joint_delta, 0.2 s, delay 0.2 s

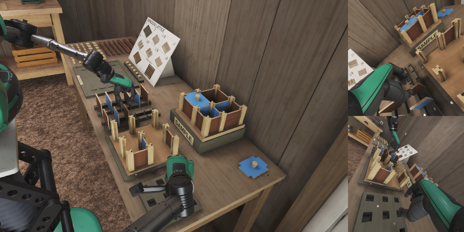R joints 30 75 -54 99 134 -35 -80, 442 -254 112, 18 30 -94, 46 82 35, 19, tips 15 23 125, 15 71 125, 6 43 74, -10 41 66, -21 39 59. L joints 44 61 -65 120 31 -64 60, 450 185 117, 1 0 -100, -100 7 -1, 18, tips 15 -30 125, 24 -63 125, 7 -63 126, -10 -40 66, -22 -39 59. Torso joints 361. Base. Camera 190 -638 703, 42 67 -61, 87 -48 6

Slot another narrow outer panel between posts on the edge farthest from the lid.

R500500500500500500500501t500500500i500500500m500500500l500500499 L484490496485470497531501t500500500i500501500m500501500r500500500l500500500 B500500500
